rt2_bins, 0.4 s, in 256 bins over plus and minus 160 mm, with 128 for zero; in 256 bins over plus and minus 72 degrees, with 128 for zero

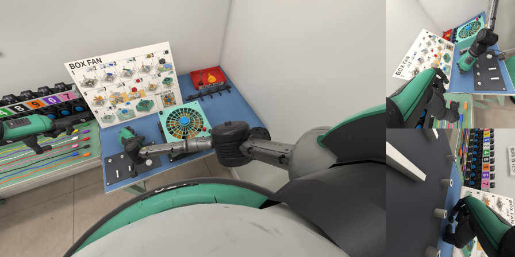R 462 157 802, 63 -32 -70, 45 89 0, 13, tips 17 27 106, 17 66 108, 6 43 74, -10 40 66, -22 39 59. L 388 347 987, -1 -1 -100, -59 81 0, 32, tips 15 -15 108, 15 -80 110, 7 -43 74, -10 -40 66, -22 -39 59. Base. Head -15 59. Camera 72 -17 1433, 49 -13 -86, -26 -97 0

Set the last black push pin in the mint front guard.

0 128 128 128 128 128 128 246 128 130 128 128 123 128 128 128 128 128 128 128 128 128 128 128 128 128 128 128 128 169 128 128 128 128 128 128 128 128 128 128 128 128 128 128 128 128 128 128 128 128
